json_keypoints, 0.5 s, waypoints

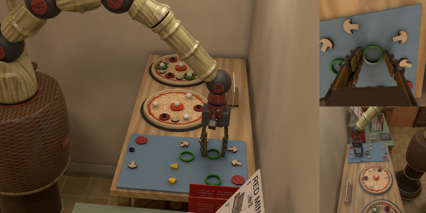R 734 68 33, 0 0 -100, 100 0 0, 52. Base. Camera 827 -1168 1042, -19 81 -56, 97 22 0
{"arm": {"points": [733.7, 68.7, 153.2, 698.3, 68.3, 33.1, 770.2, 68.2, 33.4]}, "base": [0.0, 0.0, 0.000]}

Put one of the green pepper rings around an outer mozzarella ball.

{"arm": {"points": [717.1, 105.7, 202.6, 682.6, 106.2, 82.3, 753.7, 104.4, 82.9]}}
